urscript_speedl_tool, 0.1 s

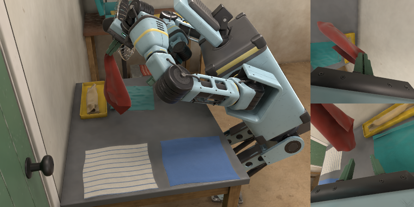R -37 646 1223, -74 57 -36, -19 33 92, 44. L -184 440 1095, -62 77 15, -78 -63 2, 2. Base. Camera 1554, -1 53 85, 100 2 0

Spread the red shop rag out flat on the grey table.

speedl(in_tool([-0.007, -0.005, -0.001, -0.03, 0.19, -0.28]), a=5) # right
rq_move(152) # right
speedl(in_tool([-0.004, 0.000, -0.002, -0.02, 0.01, -0.19]), a=5) # left
rq_move(247) # left
set_base([0.000, 0.000, 0.00])
